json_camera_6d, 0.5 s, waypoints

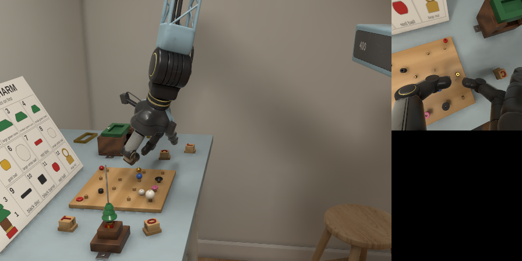R -152 69 1065, -33 77 55, 49 -35 80, 21, tips 0 -23 157, 30 124 158, 0 21 160, -30 125 157. Base. Camera 1261, 0 -95 -31
{"arm": {"position": [-0.152, 0.069, 1.065], "rotation": [-0.807, -0.530, 0.258, 0.488, -0.355, 0.797], "gripper": 0.021, "thumb": [0.000, -0.023, 0.157], "index": [0.030, 0.124, 0.158], "middle": [0.000, 0.021, 0.160], "ring": [-0.030, 0.125, 0.157]}, "base": [0.000, 0.000, 0.000]}

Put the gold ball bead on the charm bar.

{"arm": {"position": [-0.158, 0.091, 1.087], "rotation": [-0.798, -0.490, 0.351, 0.548, -0.349, 0.760], "gripper": 0.021, "thumb": [0.000, -0.023, 0.158], "index": [0.030, 0.125, 0.157], "middle": [0.000, 0.020, 0.159], "ring": [-0.030, 0.126, 0.157]}, "base": [0.000, 0.000, 0.000]}
